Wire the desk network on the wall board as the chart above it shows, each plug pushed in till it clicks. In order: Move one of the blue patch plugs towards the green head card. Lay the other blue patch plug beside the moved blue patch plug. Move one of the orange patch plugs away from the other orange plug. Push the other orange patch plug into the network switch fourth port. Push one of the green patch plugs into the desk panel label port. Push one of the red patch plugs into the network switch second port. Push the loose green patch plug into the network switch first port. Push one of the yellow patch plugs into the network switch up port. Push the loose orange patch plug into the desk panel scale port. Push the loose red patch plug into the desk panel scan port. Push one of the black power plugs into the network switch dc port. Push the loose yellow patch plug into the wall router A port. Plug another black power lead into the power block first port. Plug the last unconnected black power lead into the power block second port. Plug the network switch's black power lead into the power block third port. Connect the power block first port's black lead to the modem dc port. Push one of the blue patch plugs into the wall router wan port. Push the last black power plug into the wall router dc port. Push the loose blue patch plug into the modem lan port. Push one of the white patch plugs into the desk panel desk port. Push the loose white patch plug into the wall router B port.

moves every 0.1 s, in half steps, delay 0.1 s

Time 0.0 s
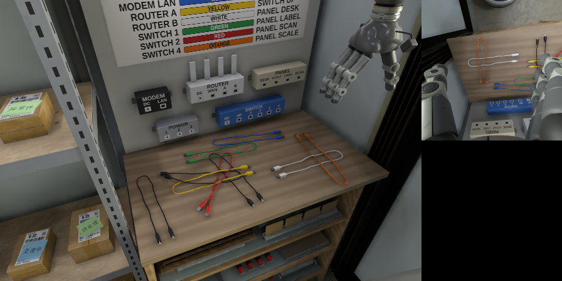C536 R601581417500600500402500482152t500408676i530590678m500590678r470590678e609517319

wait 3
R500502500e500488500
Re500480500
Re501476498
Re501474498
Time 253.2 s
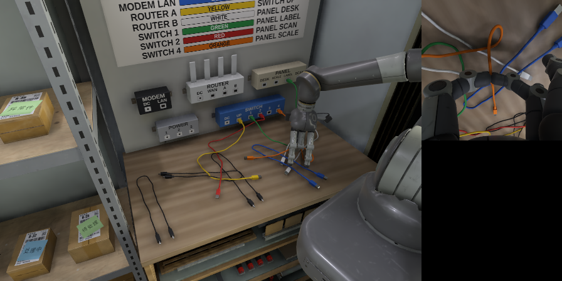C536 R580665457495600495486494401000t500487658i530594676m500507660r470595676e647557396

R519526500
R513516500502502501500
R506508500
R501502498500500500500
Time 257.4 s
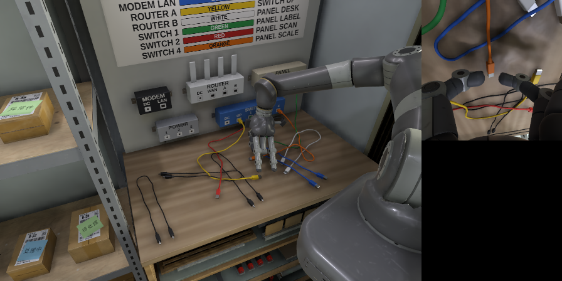C536 R539671457488599488522491403022t500477658i530624658m500521660r470625657e624568413

R502526501
R500514500
hold
R501504498
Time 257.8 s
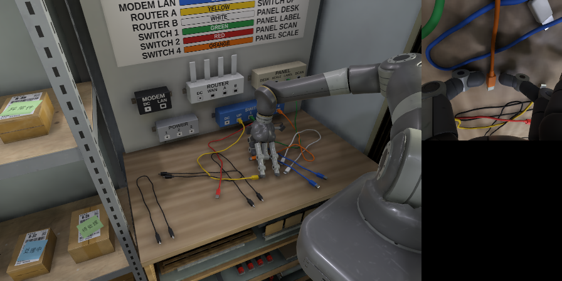C536 R540677457488599488527491404021t500477657i530624658m500521660r470625657e623572413

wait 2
R501500498t500503501m500495500
R501496498
R501496498t500504500m500495500
Rt500504500m500495500
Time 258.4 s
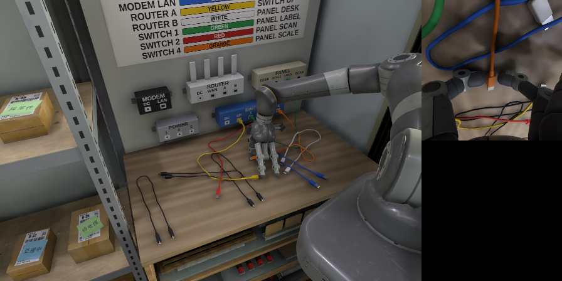C536 R540677457488599488527491404016t500479658i530624658m500518660r470625657e623572413

Rt500504500m500495500
R500498500t500502498m500494497r500499501
R500492500t500509493i500497502m500483489r500494505
R500482500t500517488i500494505m500473480r500493506
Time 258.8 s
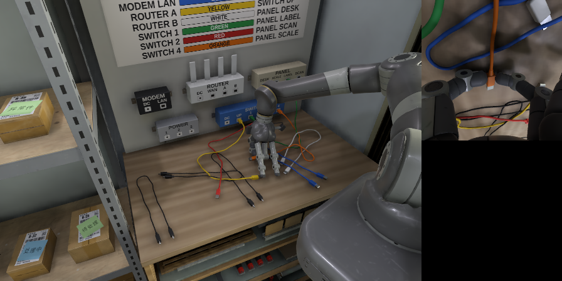C536 R540676457488599488526491404011t500481659i530624658m500515661r470624657e623571413

R500466500t500519487i500491507m500471479r500492506
R500452500t500520488i500493505m500471481r500492506
R500456500i500495504r500492506e506476495
R500466500i500498501m500472482r500492505e505490497
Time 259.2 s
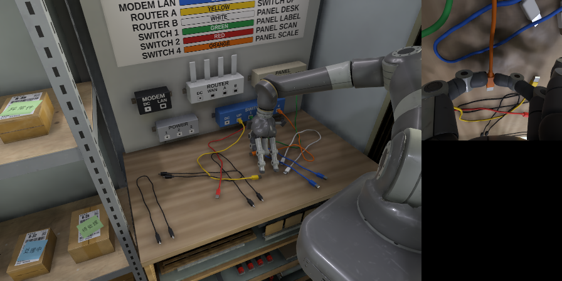C536 R540669457488599488526491404007t500482657i530611668m500513657r470616664e624567413

R500484500r500492505e503496499
Rr500492505e497498501
Ri500496502r500492505
R500498500i500494504r500492505
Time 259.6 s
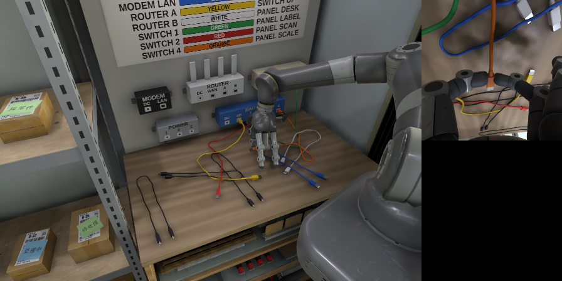C536 R540665457488599488527491404007t500482657i530608670m500513658r470606670e625565412

hold
Ri500495503r500496502
Ri500512491r500516489
Ri500515490r500519488
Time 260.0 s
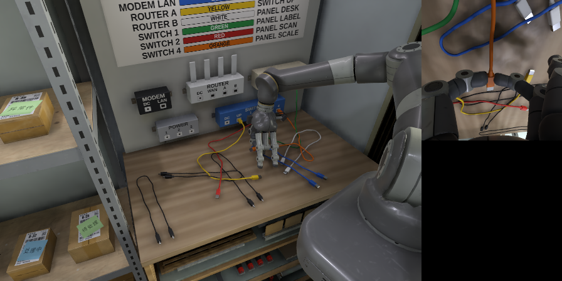C536 R540665457488599488526491404007t500482657i530602674m500513658r470598675e625565412

Ri500517488r500519488
Ri500515488r500515488
Rr500510491
hold
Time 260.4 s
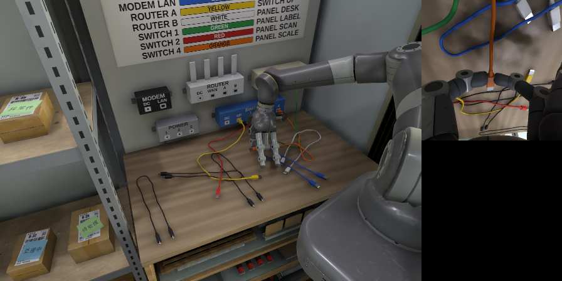C536 R540665457488599488526491404007t500482657i530619662m500513658r470620661e625565412

hold
hold
hold
hold
R505486504500506500500
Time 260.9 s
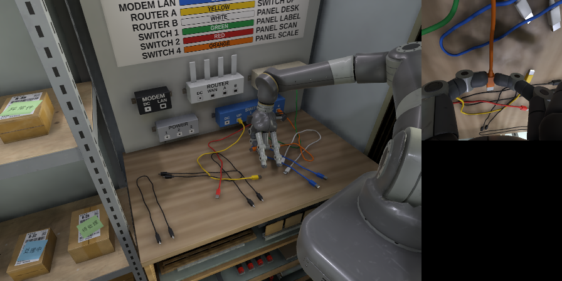C536 R540665457488599488526491404007t500482657i530626656m500513658r470626655e625565412

R513470510500516500500
R524446516500528500500
R533428523500538500500e530462478
R537416528500546500500e533464475
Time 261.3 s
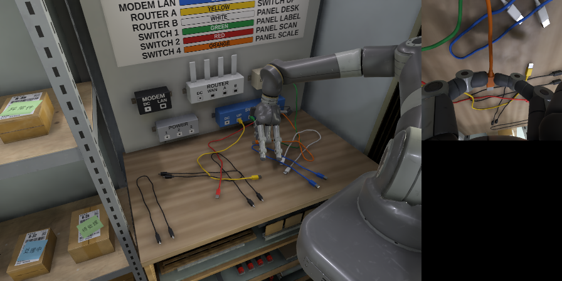C536 R544656460487599490510491401007t500482657i530626656m500513658r470626655e628561410

R541416530500548500500e531464474
R546424540499552502500
R552436550499556504500
R560446556500562506500e534488473
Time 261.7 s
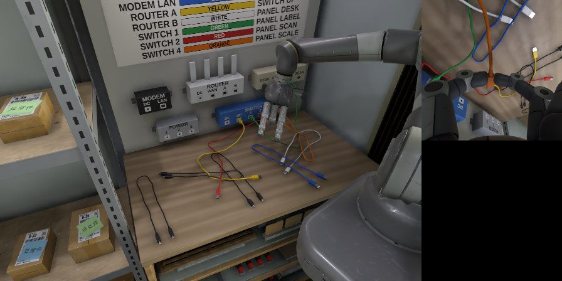C536 R554638468483598496471491405007t500482657i530626656m500513658r470626655e635553404

R568454557502564507500e539496470
R571460556504564508500e536498471
R566462556504562508500
R552466569505556506500
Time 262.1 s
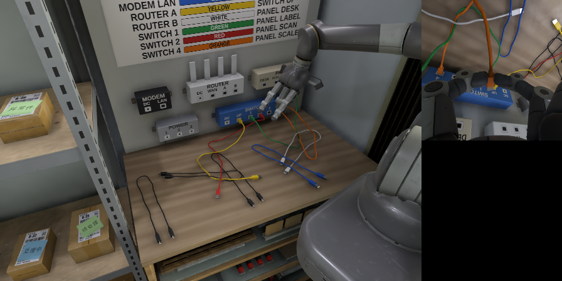C536 R569628481478597508429489430007t500482657i530626656m500513658r470626655e642551398

R536472580505548504500
R514484584503534503500e469508526
R500494580504522501500e456518539
R487504569503510499500
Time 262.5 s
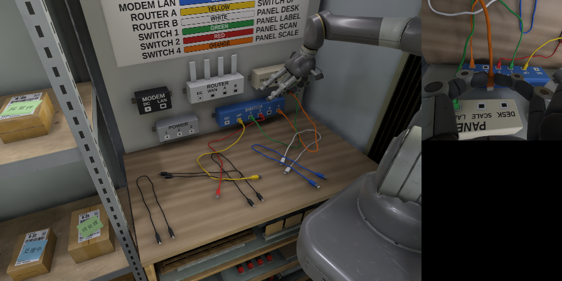C536 R575623499478596517411487457007t500482657i530626656m500513658r470626655e640550400

R480508557
R481508540503500499500
R488506524
R495502511
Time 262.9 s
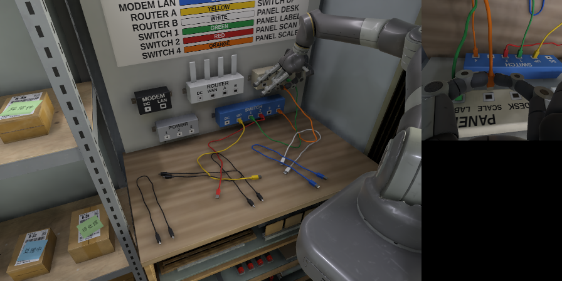C536 R572624510479596518409488460007t500482657i530626656m500513658r470626655e629553408

R497500503
hold
hold
hold
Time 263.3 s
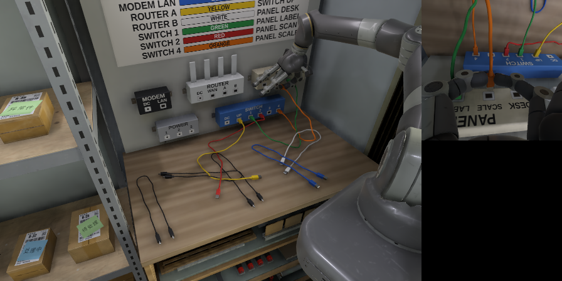C536 R572624511480596519409489459007t500482657i530626656m500513658r470626655e627554409

R496496507502502501500
R493494517502506501500
R492496518502504501500
R493500515
R496500511
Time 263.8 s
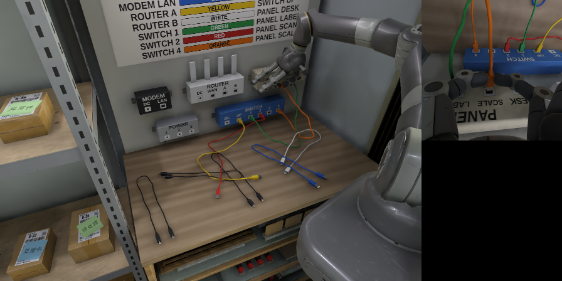C536 R570623514480596520408489462007t500482657i530626656m500513658r470626655e625554410

R495500509
R498500508
R500500508502500501500
R498500508511500505500
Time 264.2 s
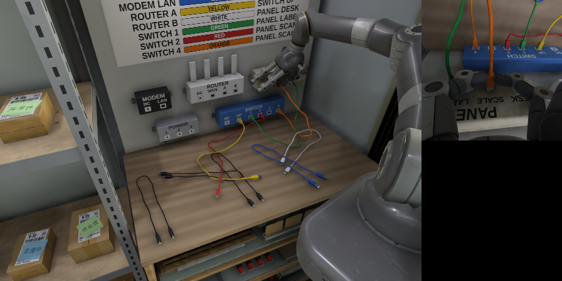C536 R570623516480596521408489462007t500483657i530626656m500513658r470626655e623554411

R498498508522502509500e556520476
R498496508528502511500
R497494510529502513500
R497492510529502513500
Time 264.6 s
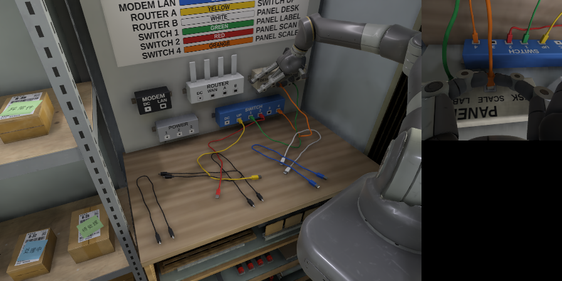C536 R570624517476591533408489462007t500482658i530626656m500513658r470626655e633557407

R497490510527502513500
R496488513518500508500
R495484517
R495484517
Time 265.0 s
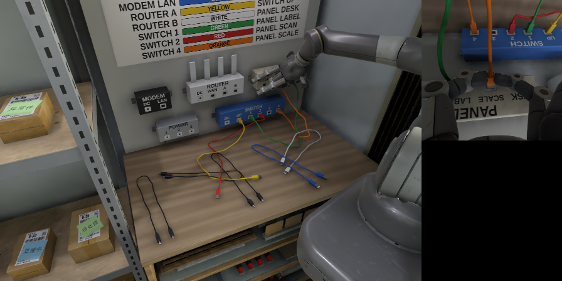C536 R569625517470582548408489462007t500482658i530626656m500513658r470626655e643562400

hold
hold
R497484510
R499484502
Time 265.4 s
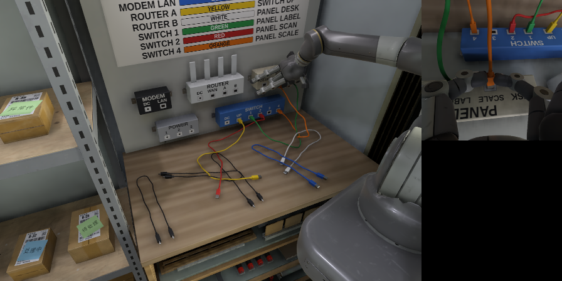C536 R569625517470582549408489462007t500482658i530626656m500513658r470626655e643562400

R501486498505498497500
R501488498506500495500
R500490500506500495500
R499490504504500495500
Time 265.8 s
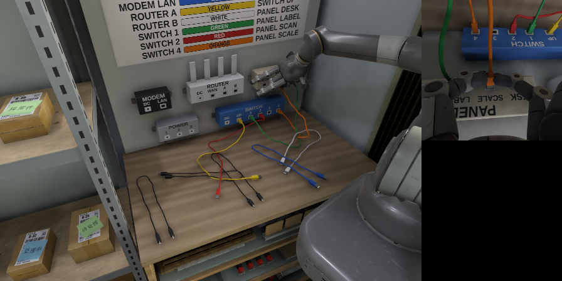C536 R569624517472582550408491462007t500482659i530626656m500512658r470626655e643561400

R498488508503500497500
R496488511
R495486515503500503500e496510505
R495484517501500504500
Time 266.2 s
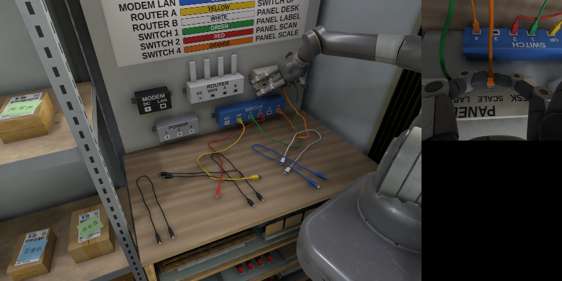C536 R569625517473582550408493462007t500482658i530626656m500512658r470626655e642560400

hold
R495486517504498501500
hold
hold
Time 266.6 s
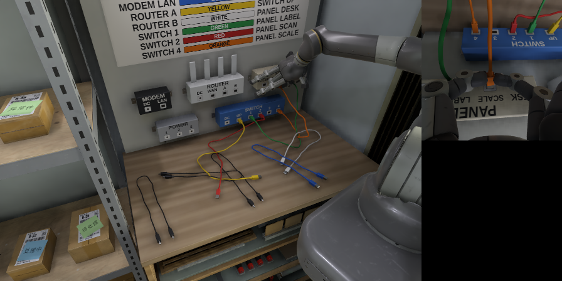C536 R569625517472582549408491462007t500482658i530626656m500512658r470626655e642561401

R496486513
R500486508
R503486499498498499500
R505490489493498496500
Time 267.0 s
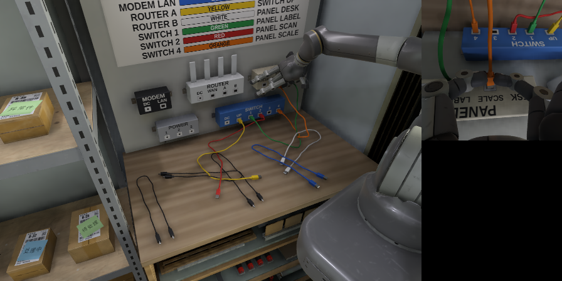C536 R569624517471582549408491462007t500482659i530626656m500512658r470626655e643561400

R508496482485498493500
R510502476480498492500
R508510482480498492500
R504510489485498493500
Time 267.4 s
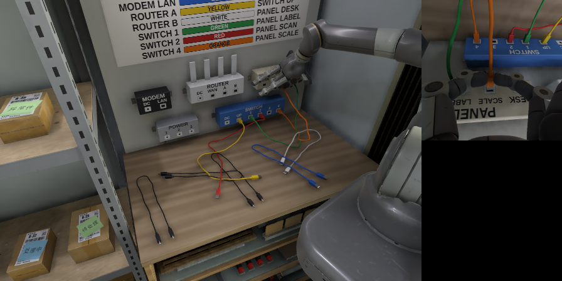C536 R571624513475589539408491462007t500482658i530626656m500512658r470626655e640557402

R502504492
R502500494496500499500
hold
hold
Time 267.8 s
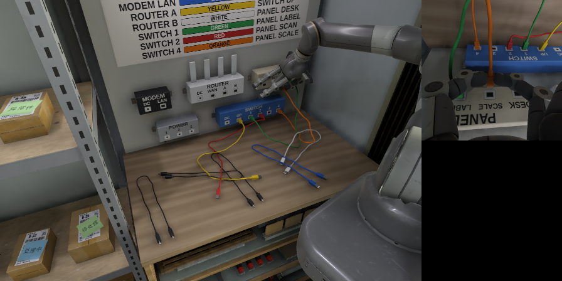C536 R572625511477591534408491462007t500482658i530626656m500512658r470626655e638555403

hold
hold
R499498502498500499500
R497492510485498493500
R493486517472498489500
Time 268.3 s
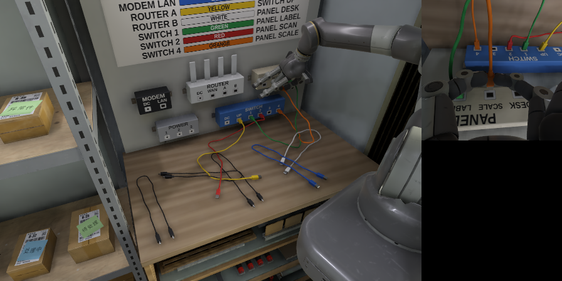C536 R572625512477592533408491462007t500482658i530626656m500512658r470626655e637555403

R488486519478498491500
R490492513
R497498510e482506509
R499498510e492512504
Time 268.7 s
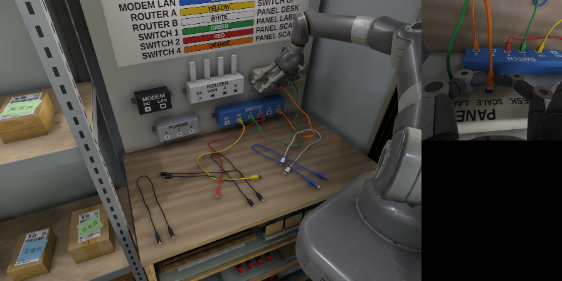C536 R570623515482596519408490461007t500482658i530626656m500512658r470626655e623552411

R495500509e489506507
R495500509502500501500
R500498508511502504500
R498498508522502509500
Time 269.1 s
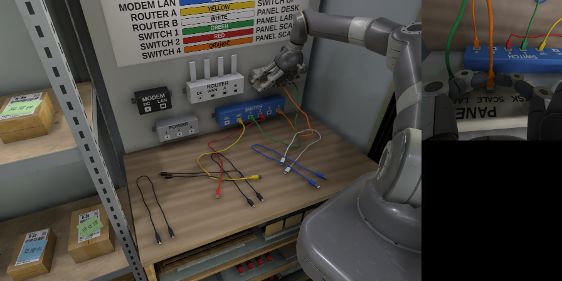C536 R570623516482596520408491462007t500482658i530626656m500512658r470626655e621554412

R498496508528502511500
R499492510530502511500
R499490510529502513500e561524465
R497488510529502513500e557530465
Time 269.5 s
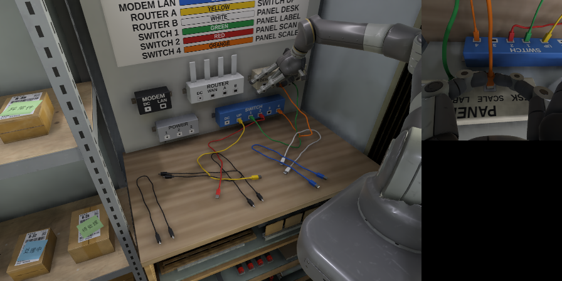C536 R570624517476590537408491462007t500482658i530626656m500513658r470626655e634556405

R496484513520500508500
R495482517
R495482517506498502500
hold
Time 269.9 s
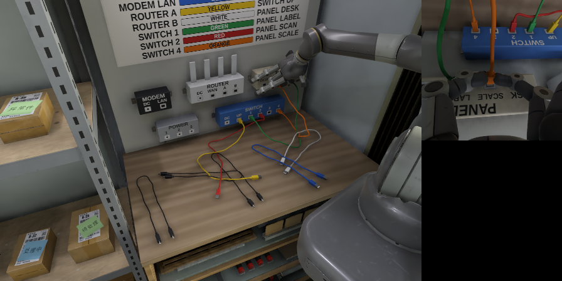C536 R569622518472582550408491462007t500482658i530626656m500513659r470626655e642560401

hold
hold
hold
hold
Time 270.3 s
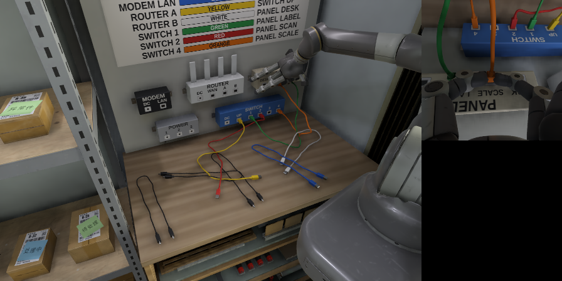C536 R569622518471582550408491462007t500482658i530626656m500513658r470626655e641560401

hold
hold
R495498511
R493498517
R492498520
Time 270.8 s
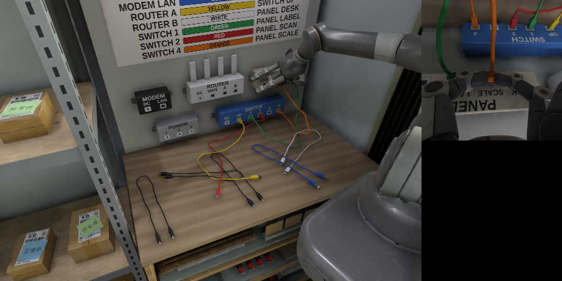C536 R569622519471582549408491462007t500482658i530626656m500513658r470626655e641560401

R492498520
R493498517
R492498518
R492500518
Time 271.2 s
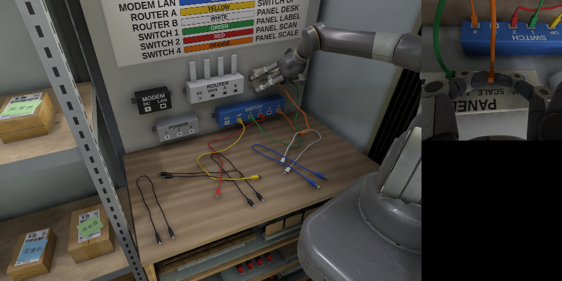C536 R568622520471582549408491462007t500482658i530626656m500513658r470626655e640560402

R493500517
R498500508
R501500496
R502500494
hold
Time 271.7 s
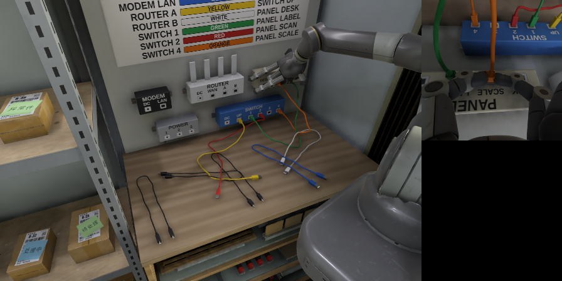C536 R568622520471582550408491462007t500482658i530626656m500513658r470626655e641560402

hold
Rt500510494m500484492
Rt500499500m500499500
Rt500498500m500501500
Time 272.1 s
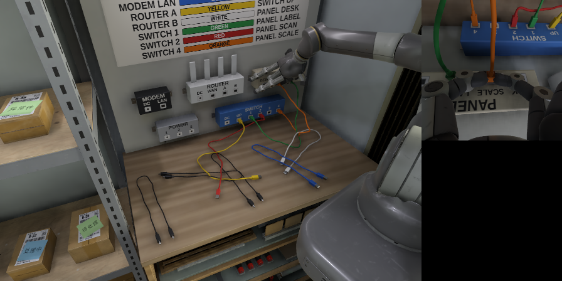C536 R568622520471582550408491461008t500482658i530626656m500513659r470626655e641559402

Rt500498500m500502500
R500500500t500497499m500503499
Rt500495499m500506500
Ri500499501m500506500r500499501
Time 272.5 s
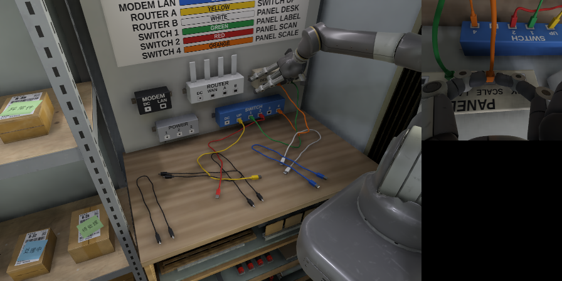C536 R568622519471582550408491461013t500479658i530626656m500516659r470626655e641559402

Rt500496500m500504501
Rr500499502
Rt500497501i500499501
R504500501
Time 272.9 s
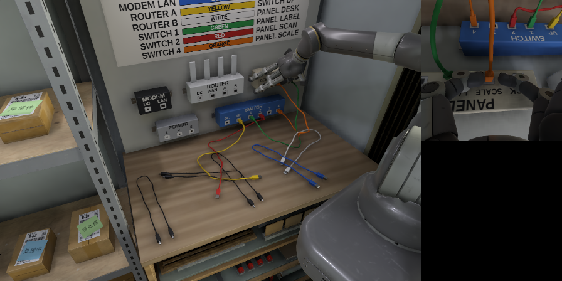C536 R568622519471582550408491461020t500477657i530626656m500520660r470626656e641559402

Rt500497501
R504496499t500497501
R508494496
R510484487
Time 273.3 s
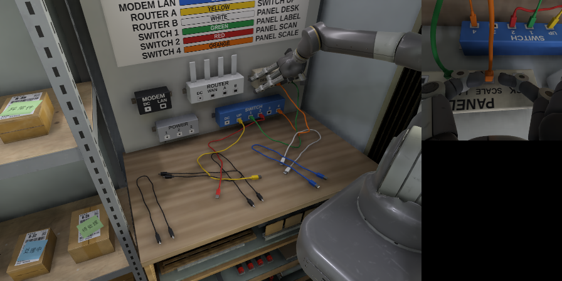C536 R568622519471582550408491461021t500476657i530625657m500520660r470624658e641559401

R512472474t500498501e524488478
R515462459499502502500t500500501e534480466
R516458442500506500500t500502500e538468458
R507466431498516499500
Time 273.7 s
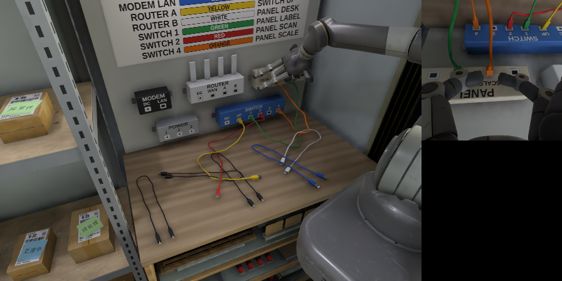C536 R571615512472581551408491463023t500474658i530625657m500520660r470624658e646556397

R492484426494532500500
R476504430492544500500e493456489
R462518440492552500500t500501500e471466514
R458526447492558500500e451464531
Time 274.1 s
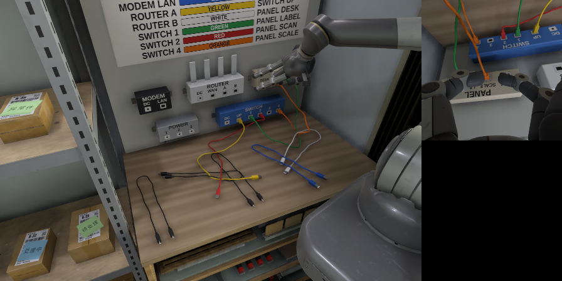C536 R569613496486583553401490490021t500476658i530625657m500520660r470624658e650546390

R452532445490564499500e432464544
R446534439489570501500e419470552
R443536434491576503500e407480557
R440540431491580503500e400492559
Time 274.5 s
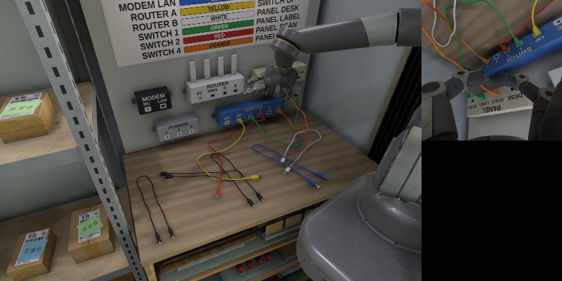C536 R559620483511587548409489541021t500477658i530625657m500520660r470623658e636539398

R440540431490580505500e399506556
R439540428491580508500e407520550
R439542427493582508500e415532545
R439540428493582508500e425542539
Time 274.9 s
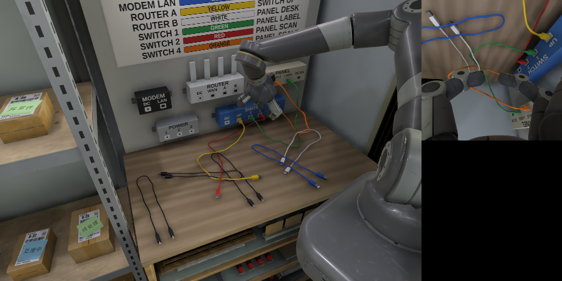C536 R546629467531590530451488587020t500477658i530625657m500520660r470623658e616540410

R440542429495580509500e439552533
R442542430499580510500e454558527
R442540430501580511500e466566523
R442540430501580511500e473574519
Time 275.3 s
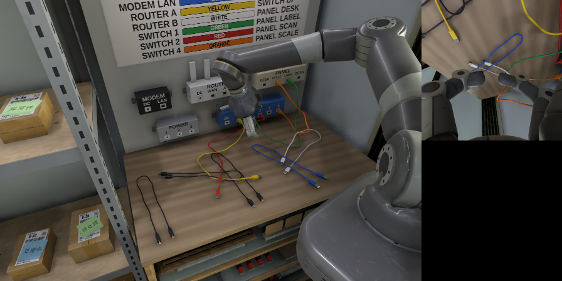C536 R533638450535593507513488598020t500477658i530625657m500520660r470623658e603551417

R442542430503580509500e483578514
R442540430505580510500e486586510
R442538430506578508500
R444540430506578506500e494592500
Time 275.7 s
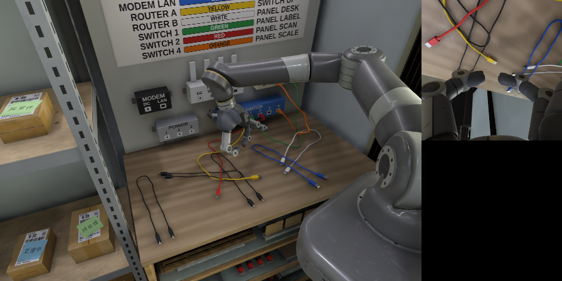C536 R520647434527596490569488571020t500477658i530625657m500520660r470623658e598568421

R444540430509578505500e491598495
R446538431509576505500e488598490
R449536436510572503500e483590486
R453534441508566500500e482580484
